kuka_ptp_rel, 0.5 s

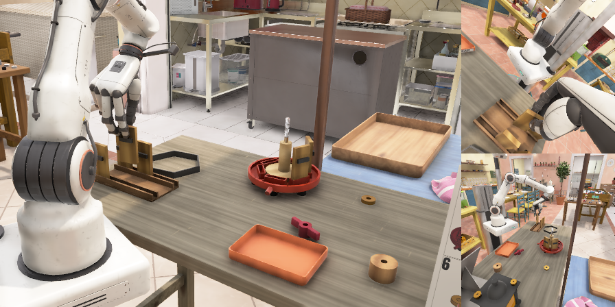R joints -48 25 88 -34 127 151, 345 349 168, 0 1 -100, -87 -50 -1, 7, tips 21 50 177, 34 77 179, 9 78 178, -15 60 80, -31 60 72. Torso joints 461. Base. Camera -152 -791 589, 56 74 -37, 80 -59 2

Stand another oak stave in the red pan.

PTP_REL {A1 0.44, A2 -0.40, A3 -11.66, A4 -34.50, A5 28.91, A6 -41.07}
GRIP(0.0)
